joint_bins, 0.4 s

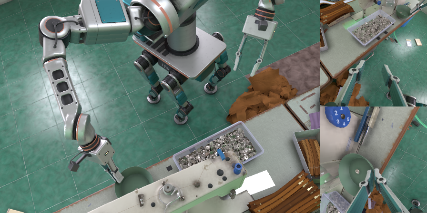R joints 76 121 -66 95 -76 59 -151, 437 -783 53, 42 -3 -91, -87 -28 -39, 4. L joints 125 2 -74 98 -120 83 -2, 541 -206 183, 15 -59 -79, -97 -25 0, 49. Torso joints 105. Camera 855 -842 1063, -42 31 -85, 72 69 -11

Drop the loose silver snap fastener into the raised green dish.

128 126 125 127 129 125 127 0 128 128 128 128 128 128 128 88 128
